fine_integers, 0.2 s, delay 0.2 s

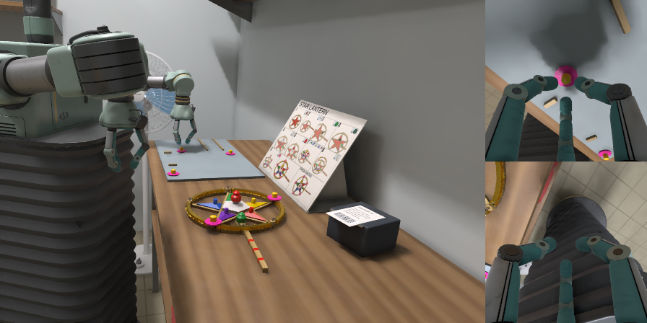R 267 -61 149, 0 0 -100, -89 -46 0, 31, tips 0 -24 147, 20 12 146, -21 12 146. L 182 579 59, 0 0 -100, 93 35 0, 26, tips 0 21 147, 18 -11 147, -18 -11 147. Base. Camera 698 -838 418, -17 94 -28, 98 19 6
26692,-6063,14865,26846,-16277,28,3140,0,-2382,14667,2046,1178,14650,-2054,1176,14616,18214,57911,5904,-17826,-25837,-24,2627,0,2120,14693,1835,-1050,14677,-1807,-1083,14652,0,0,0

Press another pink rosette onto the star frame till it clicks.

26689,-6053,14867,26861,-16277,12,3142,0,-2386,14668,2000,1212,14639,-2009,1188,14618,18192,57921,3239,-17825,-25840,-24,2384,0,2072,14678,1735,-950,14677,-1707,-983,14652,-11,21,3
